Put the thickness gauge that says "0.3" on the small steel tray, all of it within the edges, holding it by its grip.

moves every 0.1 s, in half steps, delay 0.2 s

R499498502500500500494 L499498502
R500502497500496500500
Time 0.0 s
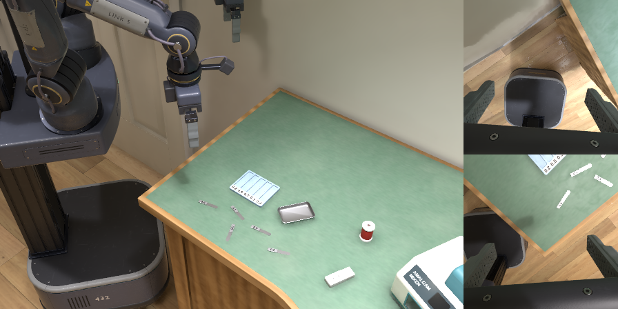C543 R477686463500600500521500402110e406593468 L499685569500600500521500402110e426604590

R505506491500492500478
R515516479500484500500
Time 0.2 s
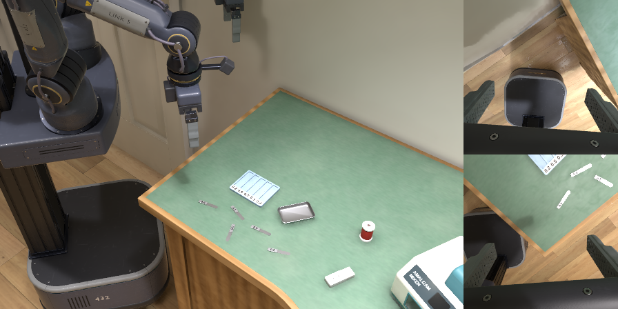C543 R477686463500600500521500402110e406593468 L499685569500600500521500402110e426604590

R525526466500474500466
R531534458498468499500
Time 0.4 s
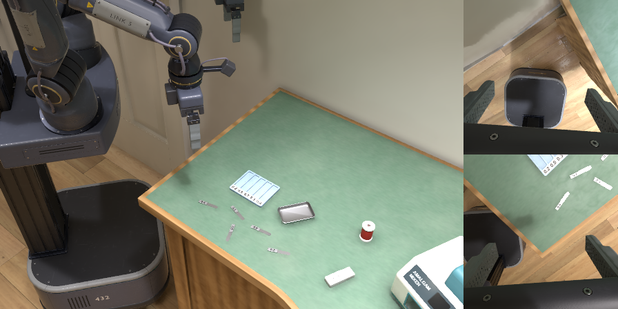C543 R478687462500600500525500403099e407593468 L499685569500600500521500402110e427604590

R531538456498464499478
R530538457500464500500 L496498502
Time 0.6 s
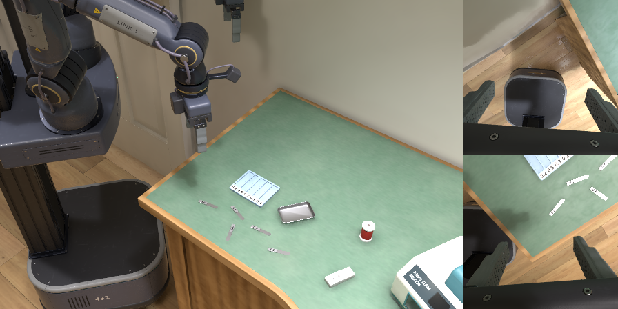C543 R481690458499600500535500406072e411594467 L499685569500600500521500402110e427604590

R530538457500464500481
R530538457500466497500
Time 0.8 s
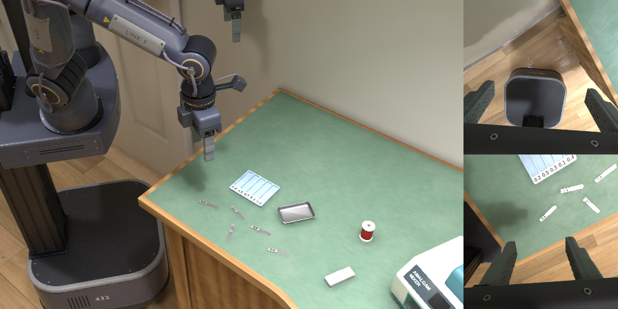C543 R485694453500600500548500412055e417596465 L499685569500600500521500402110e427604590

R529540459500466497482
R529542462498466499500
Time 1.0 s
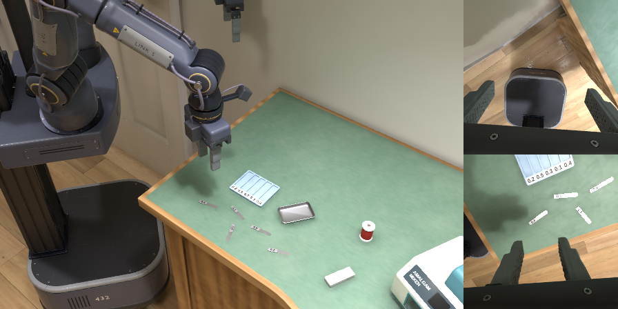C543 R488699448499600500559501419039e422598463 L499685569500600500521500402110e426604590

R528546463498464499496
R526548465498464499500
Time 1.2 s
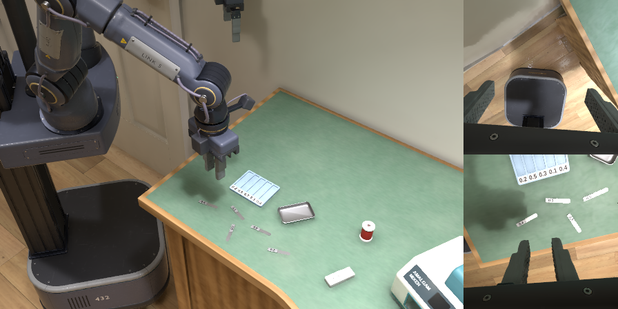C543 R492703444500600500568500427024e427601461 L499685569500600500521500402110e426604590

R523550465500466500500
R521552471500466500500
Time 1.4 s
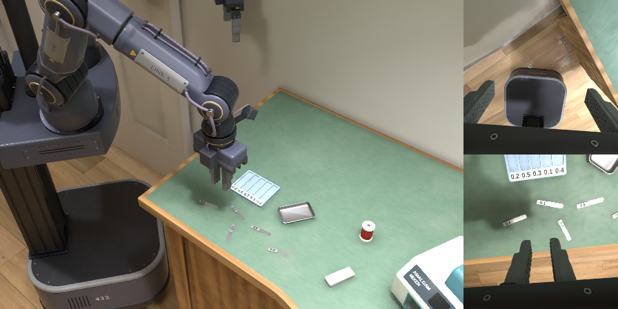C543 R495709440500600500578500437022e431604458 L499685569500600500521500402110e426604590

R519556474498464499500
R512550482498468499500
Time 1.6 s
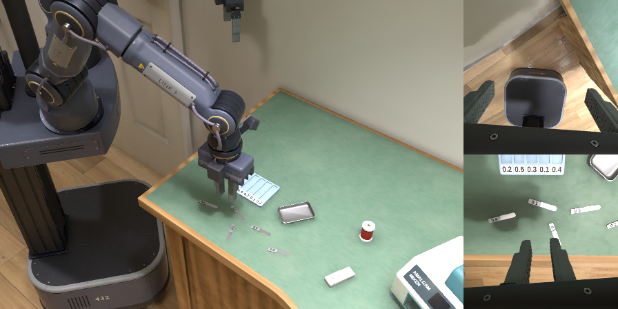C543 R498714436499600500585501447022e436608456 L499685569500600500521500402110e426604590

R506544489498474499500
R502532494500482497500
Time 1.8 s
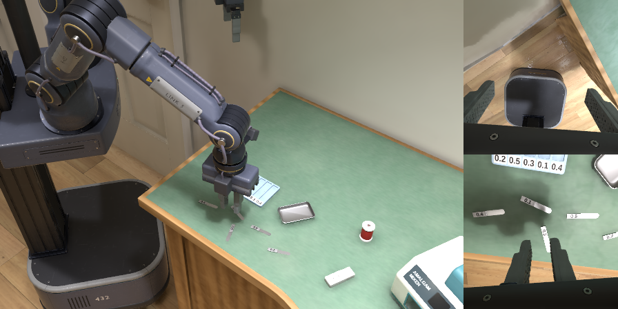C543 R500721433500600500591500459022e439613453 L499685569500600500521500402110e426604590

R500518500501490498500
R499508502500494500500
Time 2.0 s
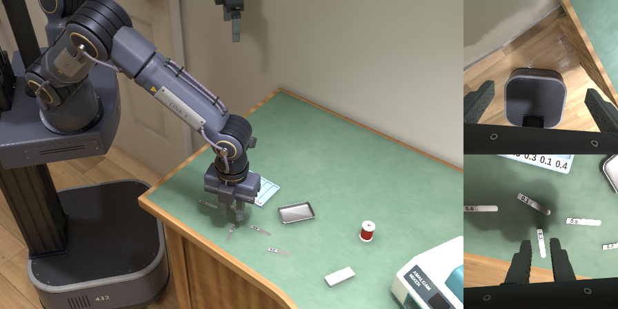C543 R500725432500600500594500467022e442616451 L499685569500600500521500402110e426604590

hold
hold
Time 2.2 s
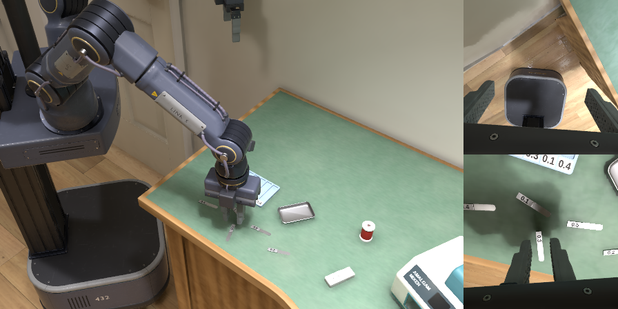C543 R501727432500600500595500470022e442618450 L499685569500600500521500402110e426604590

R497498500
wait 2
R496496502
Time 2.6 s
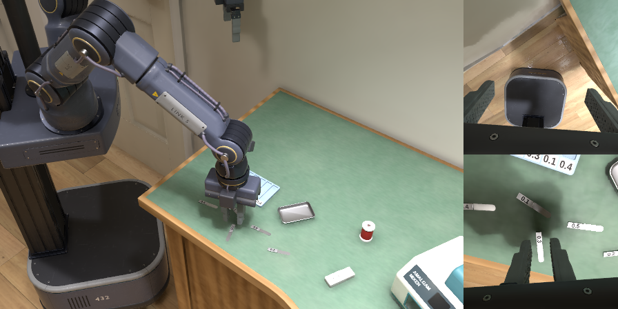C543 R501727432500600500596500471022e443618450 L499685569500600500521500402110e426604590

hold
hold
R497498500
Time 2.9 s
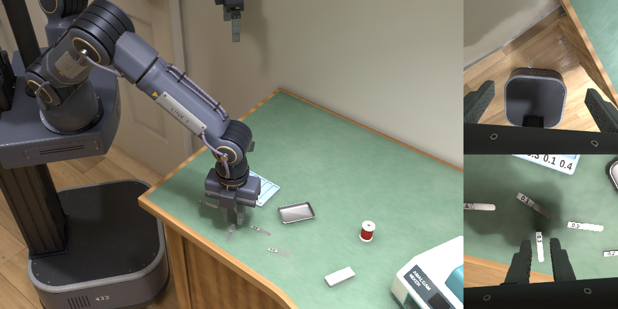C543 R500727432500600500596500471022e443618450 L499685569500600500521500402110e426604590

R496506502
R495514503500502500500
R496520502
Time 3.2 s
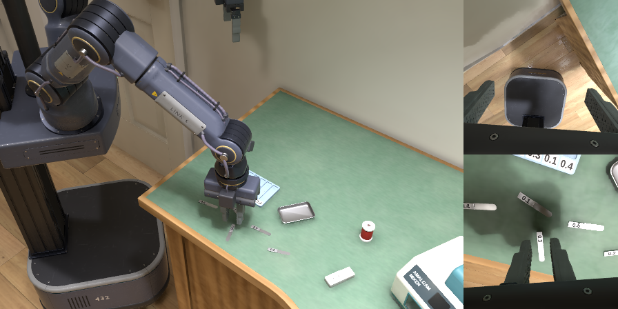C543 R500727432500600500596500470022e443618450 L499685569500600500521500402110e426604590

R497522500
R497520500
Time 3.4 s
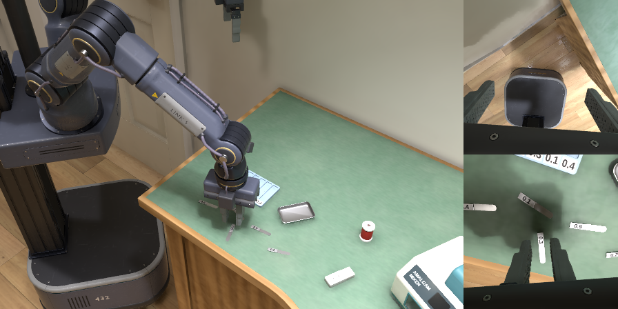C543 R500729432500600500595500470022e443618450 L499685569500600500521500402110e426604590

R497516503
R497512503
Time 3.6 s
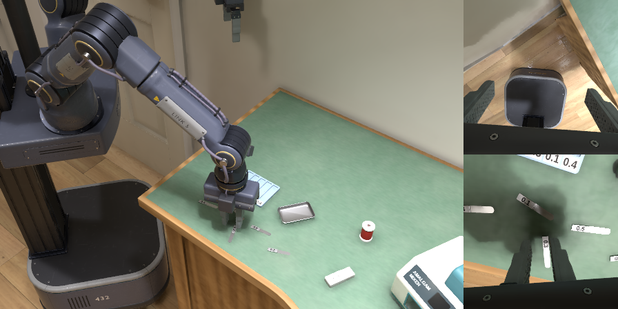C543 R500731432500600500595500470022e444620449 L499685569500600500521500402110e426604590

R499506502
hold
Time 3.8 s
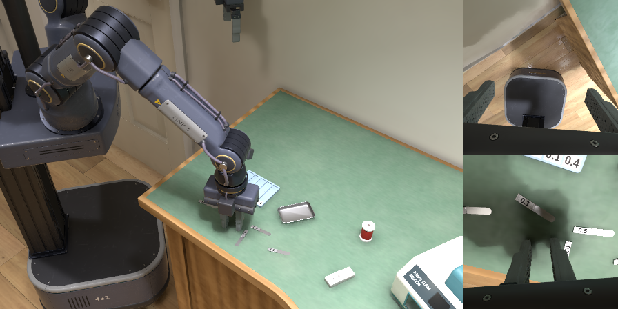C543 R500733432500600500595500470022e445621449 L499685569500600500521500402110e426604590

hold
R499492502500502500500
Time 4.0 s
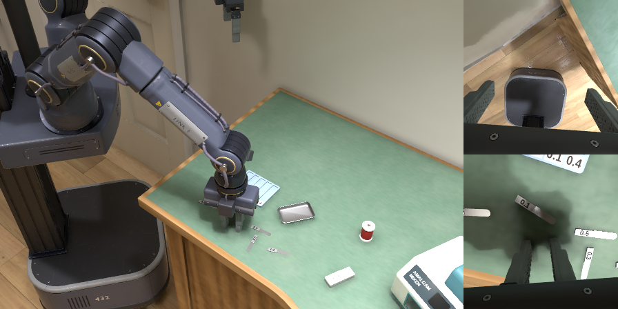C543 R500734433500600500595500470021e445621449 L499685569500600500521500402110e426604590

R501482498500504500500
R511470493498506499500
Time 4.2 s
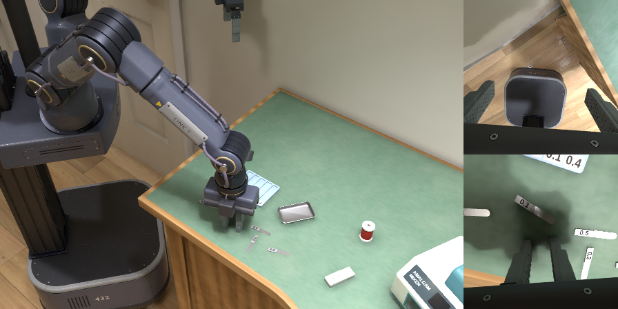C543 R500734432500600500595500470022e445621449 L499685569500600500521500402110e426604590

R524464486498510499500
R534472481500512500500
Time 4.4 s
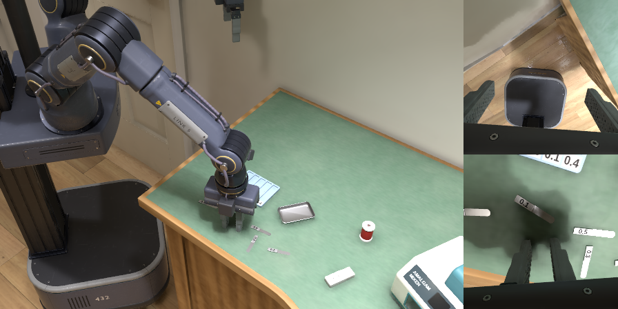C543 R500733432500600500595500468022e445621449 L499685569500600500521500402110e426604590

R539484475500512500500
R539502475500512500500
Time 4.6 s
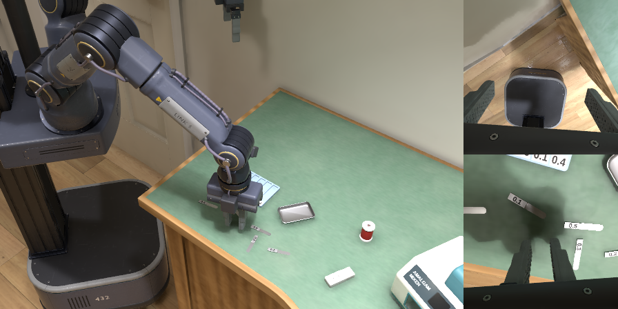C543 R503729431500600499594500465022e445620450 L499685569500600500521500402110e426604590

R537514476500510500500
R524520486501508498500
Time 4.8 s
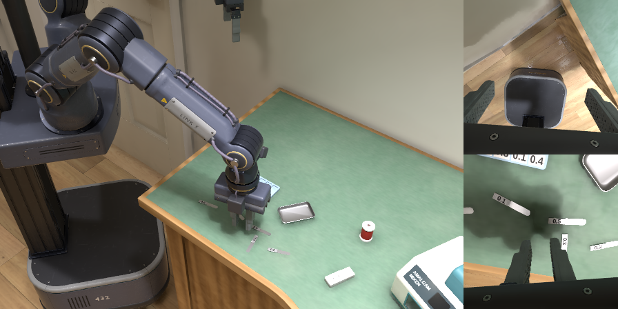C543 R507728428500600500592500461022e447622449 L499685569500600500521500402110e426604590

R511518493501506498500
R501514498
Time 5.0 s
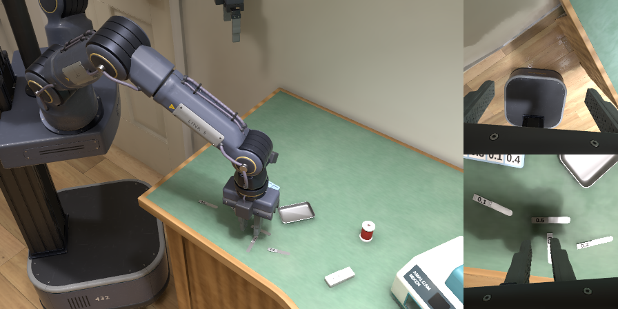C543 R511729425500600500590500457022e450626449 L499685569500600500521500402110e426604590

R497514500
R497512500
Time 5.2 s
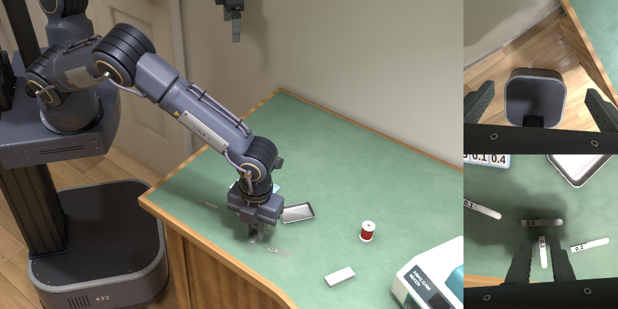C543 R513731425500600501589500455022e451629448 L499685569500600500521500402110e426604590

R497506500
hold
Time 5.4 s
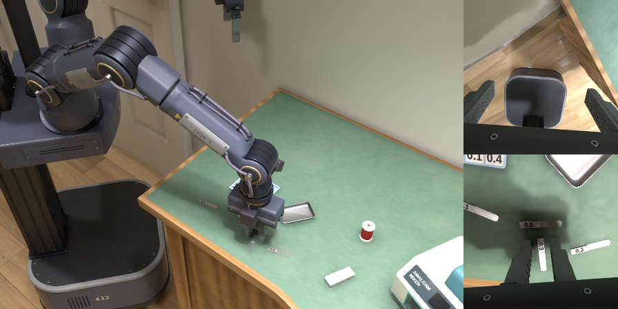C543 R513733424500600501589500455022e452630448 L499685569500600500521500402110e426604590

hold
R499498502
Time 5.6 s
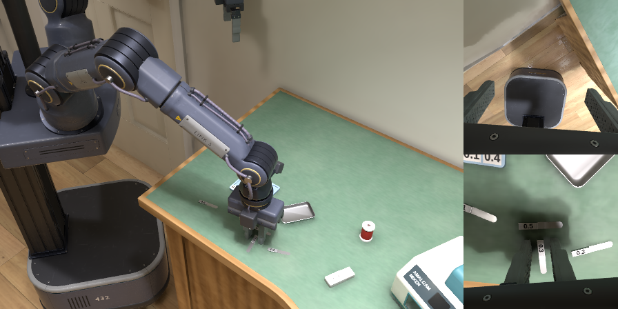C543 R513734424500600501589500455022e452630448 L499685569500600500521500402110e426604590

hold
hold
hold
R497498503
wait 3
R497498503498500499478
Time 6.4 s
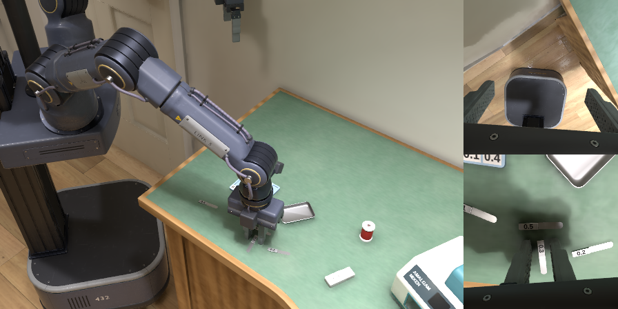C543 R513734425500600500589500455022e452630448 L499685569500600500521500402110e426604590

hold
R499498502500500500500
hold
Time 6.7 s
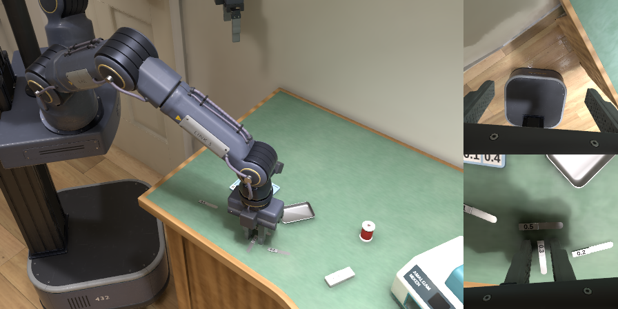C543 R513734425500600500589500455022e452630448 L499685569500600500521500402110e426604590

hold
hold
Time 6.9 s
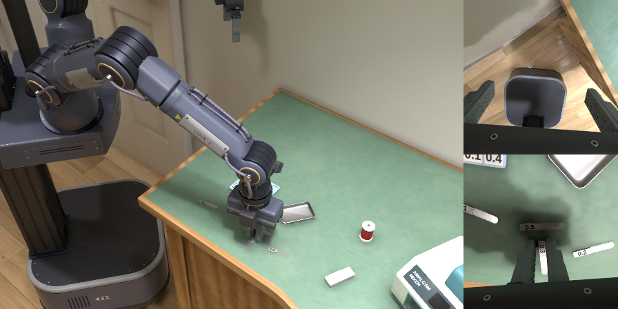C543 R512734425500600500589500455008e452630448 L499685569500600500521500402110e426604590

R499496502500502500500
R497490503500504500500
R499482504500510500500
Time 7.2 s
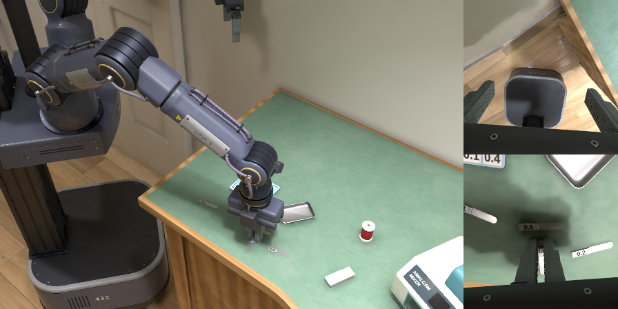C543 R513734425500600500589500455007e452630448 L499685569500600500521500402110e426604590

R503472505500516500500
R512466510500522500500
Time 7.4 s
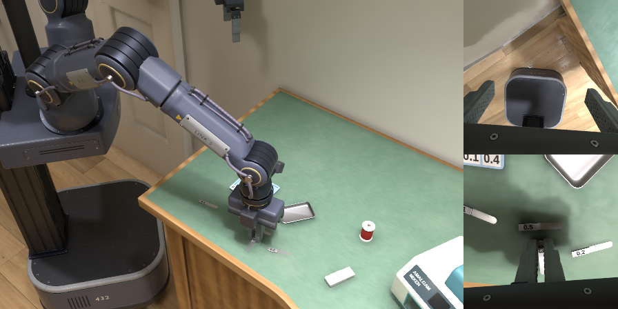C543 R513734425500600500589500454007e452630448 L499685569500600500521500402110e426604590

R523462519500528500500
R533464527500532500500
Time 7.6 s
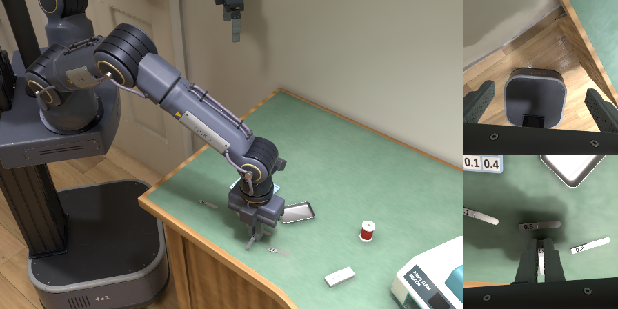C543 R513731425500600500586500449007e452628449 L499685569500600500521500402110e426604590

R537468530500534500500
R539478532500534500500
